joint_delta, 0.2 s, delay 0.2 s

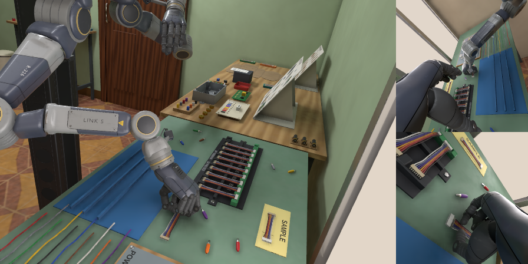R joints 93 50 -110 105 15 -60 36, 432 -370 -1, -3 -20 -98, 99 -17 0, 3, tips 18 34 106, 19 59 108, 7 45 64, -10 43 57, -22 41 52. L joints 40 67 -48 131 95 -84 4, 289 22 317, 4 -25 -97, -17 95 -26, 96, tips 15 12 123, 21 -106 124, 4 -106 125, -13 -107 122, -28 -104 102. Torso joints 582. Base. Camera 487 -895 490, -6 90 -44, 98 12 12

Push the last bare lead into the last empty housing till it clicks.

R499498500503498496502497t500503499i501496498m500500500r500500500l501500500
